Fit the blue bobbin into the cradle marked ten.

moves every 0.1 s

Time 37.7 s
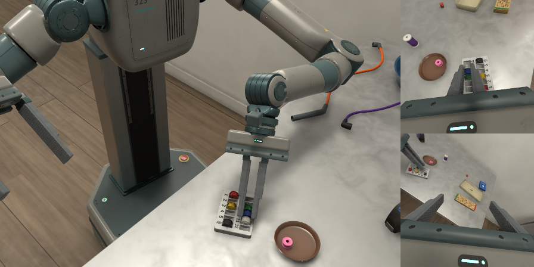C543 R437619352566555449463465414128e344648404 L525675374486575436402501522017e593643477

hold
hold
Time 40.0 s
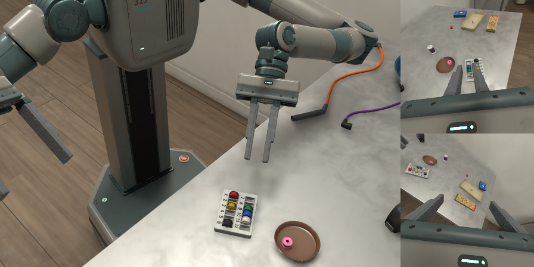C543 R437619352566555449463465414128e344649404 L529651392482563424403500523026e605637491

hold
hold
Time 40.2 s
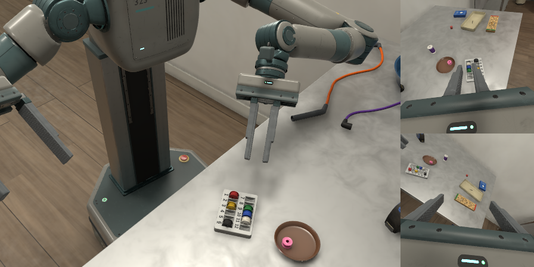C543 R437619352566555449463465414128e344649404 L529651392482563424403500523026e605637491

hold
hold
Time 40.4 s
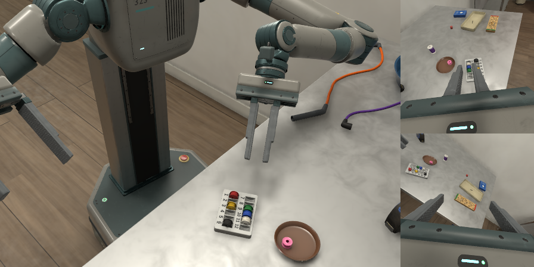C543 R437619352566555449463465414128e344648404 L529651392482563424403500523026e605637491

hold
hold
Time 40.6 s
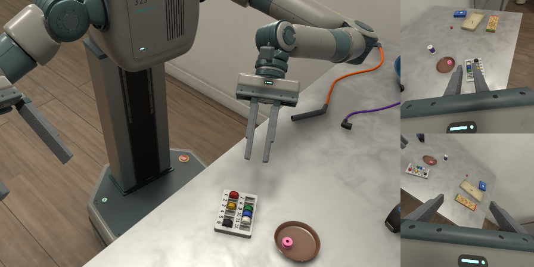C543 R437619352566555449463465414128e344648404 L529651392482563424403500523026e605637491

L500499502
done
